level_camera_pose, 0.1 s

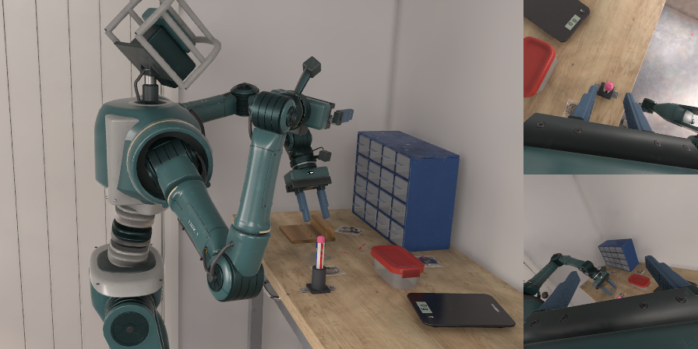R 119 175 1226, 45 7 89, 88 15 -46, 110. L 156 500 1545, 24 86 -46, -90 3 -43, 45. Base. Camera 1576, 1 25 97, 100 -3 0
R530544557545507589588515454110 L539625636524586454410503457045 B500500500

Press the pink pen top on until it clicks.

L531617641524586455410503457045
